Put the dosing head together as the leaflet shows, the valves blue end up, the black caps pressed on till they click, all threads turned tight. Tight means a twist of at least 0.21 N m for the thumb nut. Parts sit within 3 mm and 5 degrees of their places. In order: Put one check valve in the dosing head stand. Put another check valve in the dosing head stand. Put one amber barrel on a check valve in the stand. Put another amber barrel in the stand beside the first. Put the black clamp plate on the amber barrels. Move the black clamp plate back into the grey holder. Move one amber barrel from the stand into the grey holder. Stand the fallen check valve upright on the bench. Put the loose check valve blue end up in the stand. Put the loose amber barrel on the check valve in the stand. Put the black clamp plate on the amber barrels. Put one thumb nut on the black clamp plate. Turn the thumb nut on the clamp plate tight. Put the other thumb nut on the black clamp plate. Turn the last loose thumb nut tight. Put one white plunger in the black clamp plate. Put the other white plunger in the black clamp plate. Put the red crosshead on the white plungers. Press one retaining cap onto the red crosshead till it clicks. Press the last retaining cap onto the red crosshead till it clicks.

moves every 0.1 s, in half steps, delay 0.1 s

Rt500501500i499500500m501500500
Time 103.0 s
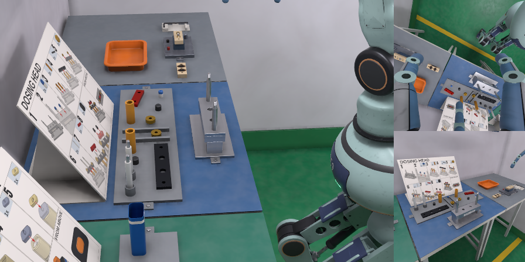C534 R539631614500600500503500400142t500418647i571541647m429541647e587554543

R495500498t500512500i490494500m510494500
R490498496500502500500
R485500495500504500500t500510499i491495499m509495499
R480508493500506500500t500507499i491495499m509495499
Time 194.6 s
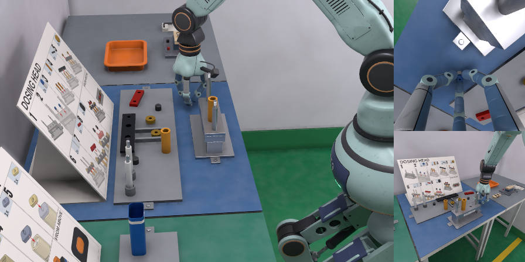C534 R497699584500600500405501469011t500487647i512507647m488507647e552576552

Rt500508495i490494493m511494493
Rt500511494i486492491m514492491
hold
hold
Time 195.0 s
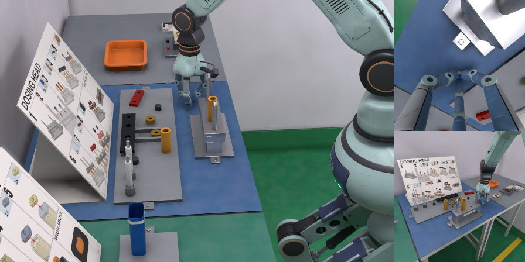C534 R497699584500600500405501469009t500489646i511506646m489506646e552576552

R500482500500498500500
R501462497500494500500
R504444490498488501500
R508430482498480501500
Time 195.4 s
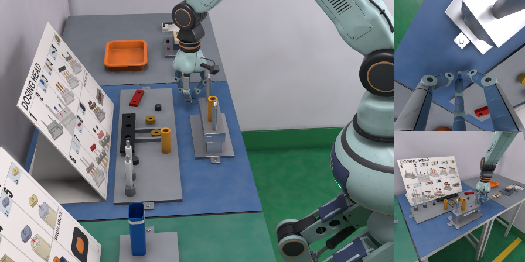C534 R497695583500600500406500467008t500489646i511506646m489506646e553574551

R512418471500474500500
R517412461500470500500
R519412456498470501500
R521412451498470501500
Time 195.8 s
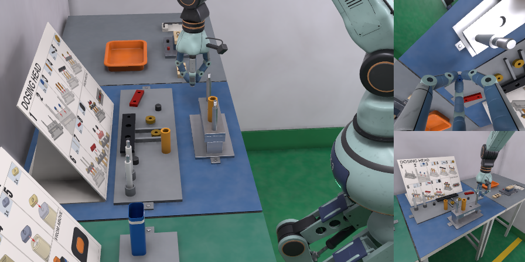C534 R499678577499600500413499450008t500489646i511506646m489506646e564565545

R523418445498470501500
R526426437498468501500
R529448428500468500500
R532482424500470500500
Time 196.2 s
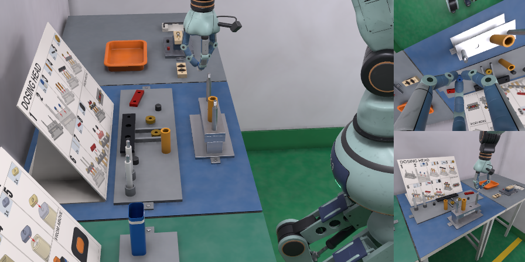C534 R504660565498600499428498431008t500489646i511506646m489506646e578557537

R526532437498470501500i487492492m513494493
R518572458498470501500
R507584480498472501500
R503574492498478501500
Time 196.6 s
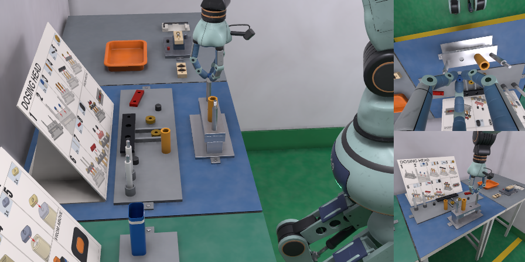C534 R510665552497600499445498416008t500489646i511506646m489506646e582555533

R503556497500484500500
R502538499501488502500
R500526500
R500518500500498500500
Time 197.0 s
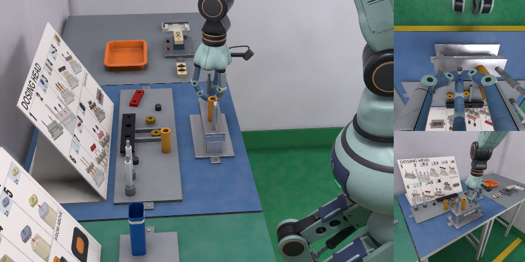C534 R511678551497600498457497410008t500489646i511506646m489506646e576558535

R500510500
hold
hold
hold
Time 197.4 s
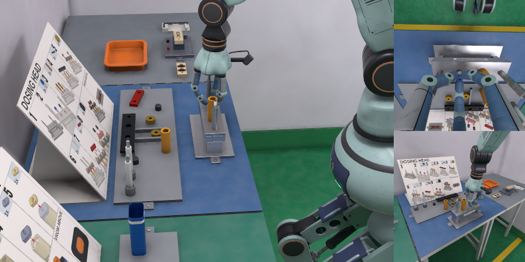C534 R511681551497600498458497409008t500489646i511506646m489506646e574558535

R498502501
R498504501
R500504500
R502504499
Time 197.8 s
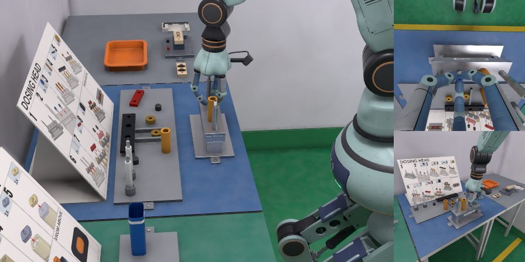C534 R511681551497600498458497409008t500489646i511506646m489506646e574559535

R499506498
R499506498
R500508500
R501510502
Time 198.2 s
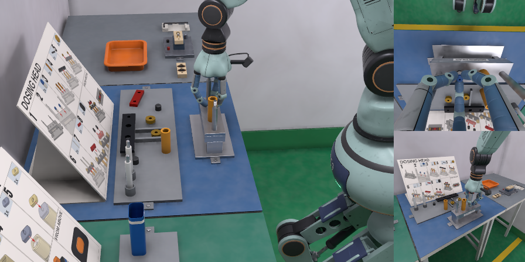C534 R511682551497600498458497409008t500489646i511506646m489506646e573559535

R500510500
R500508500
hold
hold
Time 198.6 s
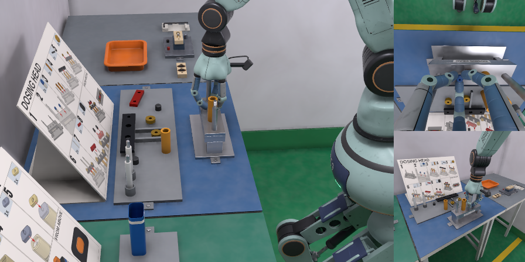C534 R511684551497600498458497409008t500489646i511506646m489506646e572559536

R500500500t500507497i490495495m510495495
R500498500t500502499i496498499m503498499
Rt500499500i501500500m499501500
Rt500497500i503501500m497502500
Rt500495499i504502499m496502499
